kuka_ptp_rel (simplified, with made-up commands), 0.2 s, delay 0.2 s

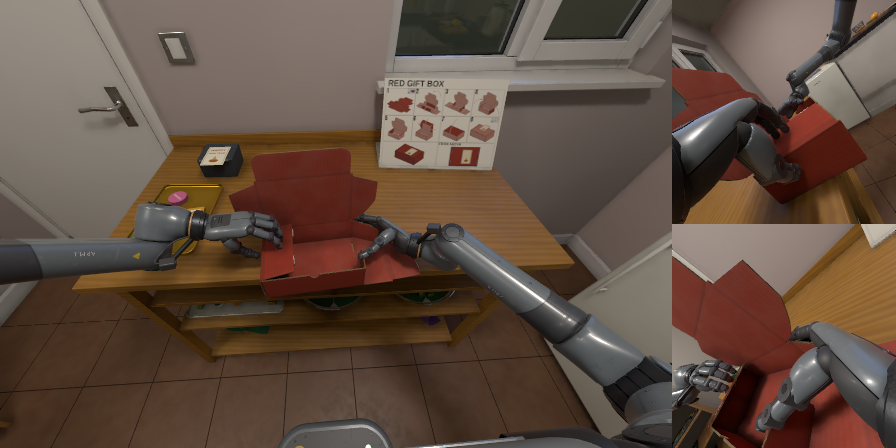R joints 11 50 -27 106 122 -31 17, 535 -82 915, -15 98 -11, 98 14 -11, 96, tips 19 -19 119, 30 112 120, 6 112 122, -19 114 117. L joints 79 78 -116 102 17 46 47, 504 134 930, 5 -53 -85, -8 84 -53, 53, tips 17 -12 123, 27 -81 125, 6 -82 124, -16 -81 121. Torso joints 650. Base. Head -4 47. Camera 129 -6 1405, 68 -5 -73, -7 -100 0

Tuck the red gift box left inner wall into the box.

R: PTP_REL {A1 0.02, A2 -0.03, A3 0.00, A4 -0.05, A5 0.00, A6 -0.03, A7 0.00}
L: PTP_REL {A1 0.00, A2 -0.04, A3 0.00, A4 -0.05, A5 0.01, A6 0.02, A7 0.01}
L: GRIP(52.4)
